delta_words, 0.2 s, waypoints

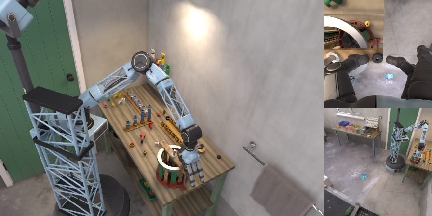R 198 1092 895, 3 100 3, 47 1 -88, 42, tips 0 -34 158, 30 109 169, 0 31 160, -30 108 170. Base. Camera 1291, 3 59 80, 100 -5 0

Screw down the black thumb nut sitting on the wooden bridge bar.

R up 1 ccw 3 open 17t500492509i500514490m500510509r500515489 B500500500
